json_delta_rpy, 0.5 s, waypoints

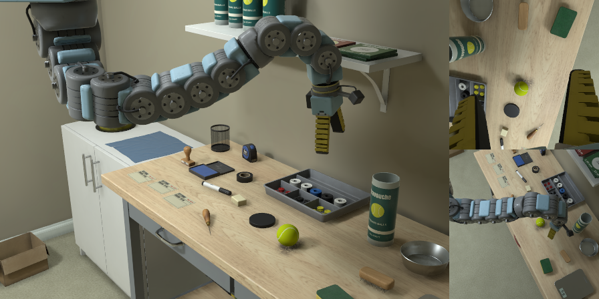R 761 -11 390, 13 9 -99, -34 -93 -14, 92. Base. Camera 698 -1344 887, -14 92 -36, 99 14 -1

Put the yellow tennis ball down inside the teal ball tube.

{"arm": {"position": {"x": 29.2, "y": 24.9, "z": -40.4}, "rotation": {"roll": 8.0, "pitch": -8.6, "yaw": -2.4}}, "base": {"forward": 0.1, "left": -0.2, "turn_left": 0.0}}
